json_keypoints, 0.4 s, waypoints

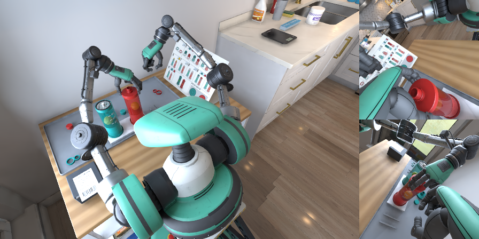R 571 -168 276, -1 -1 -100, 9 100 -1, 5, tips 17 32 106, 18 62 108, 7 43 74, -10 41 66, -22 39 59. L 571 -20 220, 0 -2 -100, 51 86 -1, 71, tips 16 -5 125, 24 -91 126, 6 -91 125, -10 -42 56, -22 -41 51. Base. Camera -116 193 786, 53 -39 -75, -61 -79 -2
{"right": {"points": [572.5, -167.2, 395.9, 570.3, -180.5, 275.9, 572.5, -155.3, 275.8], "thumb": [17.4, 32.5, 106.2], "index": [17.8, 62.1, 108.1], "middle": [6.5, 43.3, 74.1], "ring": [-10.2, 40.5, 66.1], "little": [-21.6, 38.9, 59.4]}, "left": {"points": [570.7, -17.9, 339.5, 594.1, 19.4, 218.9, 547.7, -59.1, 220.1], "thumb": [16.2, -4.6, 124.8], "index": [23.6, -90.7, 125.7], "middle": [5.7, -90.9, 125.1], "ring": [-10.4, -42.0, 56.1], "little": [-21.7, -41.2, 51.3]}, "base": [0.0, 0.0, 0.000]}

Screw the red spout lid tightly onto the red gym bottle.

{"right": {"points": [573.4, -166.8, 395.5, 571.0, -180.3, 275.6, 573.3, -154.6, 275.5], "thumb": [17.4, 32.6, 106.3], "index": [17.3, 62.3, 107.9], "middle": [6.5, 43.4, 74.3], "ring": [-10.2, 40.6, 66.2], "little": [-20.8, 38.9, 58.7]}, "left": {"points": [572.5, -17.9, 335.1, 594.3, 11.7, 214.7, 551.0, -51.1, 215.6], "thumb": [17.0, -37.1, 120.8], "index": [22.0, -71.8, 125.4], "middle": [6.0, -75.3, 123.3], "ring": [-10.6, -42.3, 55.7], "little": [-21.2, -41.2, 51.4]}}
